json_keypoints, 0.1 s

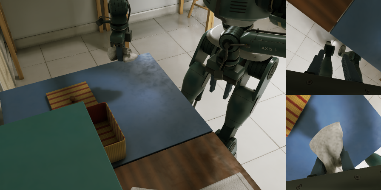R 414 -246 149, 0 0 -100, -83 -56 0, 27. L 341 170 170, 0 -3 -100, 7 -100 3, 41. Base. Camera 1065 555 865, -51 -54 -67, -71 70 -1
{"right": {"points": [414.2, -246.0, 269.1, 433.8, -232.8, 149.1, 394.6, -259.4, 149.1]}, "left": {"points": [341.2, 173.9, 289.7, 343.7, 139.2, 170.9, 339.1, 200.4, 168.7]}, "base": [0.0, 0.0, 0.000]}

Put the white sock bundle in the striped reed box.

{"right": {"points": [414.4, -246.2, 268.9, 434.0, -233.1, 148.9, 394.8, -259.6, 148.9]}, "left": {"points": [341.4, 173.6, 289.7, 343.9, 138.9, 170.8, 339.3, 200.2, 168.7]}, "base": [0.8, 0.0, 0.019]}
